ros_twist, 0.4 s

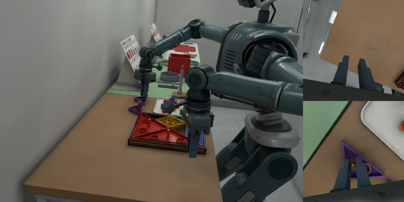R 473 -339 38, 0 0 -100, -80 60 0, 12. L 244 395 121, 0 0 -100, 24 -97 0, 20. Base. Camera 297 1179 517, 8 -94 -32, -99 -11 8

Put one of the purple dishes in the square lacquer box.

right_twist: {linear: {x: -0.001, y: 0.006, z: 0.069}, angular: {x: 0.00, y: 0.00, z: 0.03}}
right_gripper: {position: 0.000}
left_twist: {linear: {x: 0.000, y: 0.000, z: 0.000}, angular: {x: 0.00, y: 0.00, z: 0.00}}
left_gripper: {position: 0.020}
cmd_vel: {linear: {x: 0.000, y: 0.000}, angular: {z: 0.000}}
